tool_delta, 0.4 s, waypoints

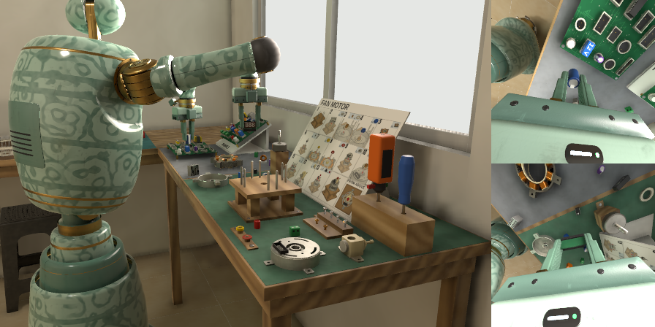R 12 209 1407, 0 100 0, 98 0 18, 43. L -232 295 1639, -1 100 1, 80 0 60, 20. Base. Camera 389, 0 24 97, 100 1 0

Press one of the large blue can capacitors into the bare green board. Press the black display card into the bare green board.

R500500500500500500490 L500500500500500500480 B525537494
